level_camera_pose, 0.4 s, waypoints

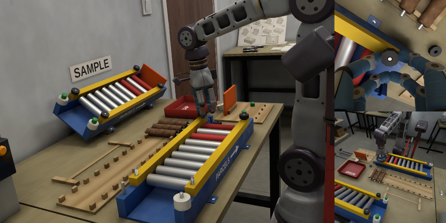R 95 348 1061, 10 100 1, -12 0 99, 21, tips 18 -19 146, 18 18 146, -18 4 141, -18 -6 141. Camera 434, -3 30 95, 99 10 0
R524587515510600501488500599021t500500500i500500500m500500500r500500500

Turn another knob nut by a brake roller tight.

R523587513508600494558500581006t500528486i500463478m500478486r500523486
